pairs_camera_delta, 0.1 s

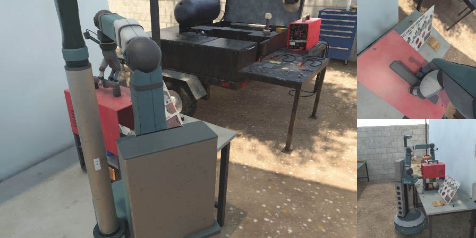R -294 -140 1090, -37 93 -3, 52 24 82, 8, tips 16 34 124, 22 60 126, 4 55 125. Base. Camera 816, -2 -89 -46

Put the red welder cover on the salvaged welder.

position x=+1 y=+19 z=+10 rotation rx=+0.0 ry=-0.1 rz=+0.2 grip=-8 thumb thumb_x=+2 thumb_y=+13 thumb_z=-4 index index_x=-1 index_y=-15 index_z=-5 middle middle_x=+0 middle_y=-8 middle_z=-4
